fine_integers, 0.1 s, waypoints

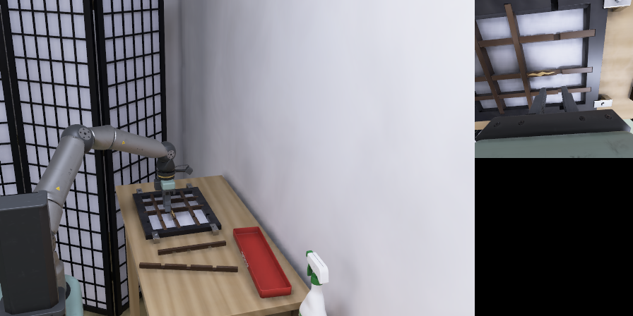R 497 -445 64, 0 0 -100, -100 0 0, 30. Camera -1236 -128 938, 88 -30 -36, -32 -95 3
49669,-44485,6405,22201,-22196,-68,3000

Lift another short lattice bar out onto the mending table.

55868,-44262,4527,22200,-22203,32,3000
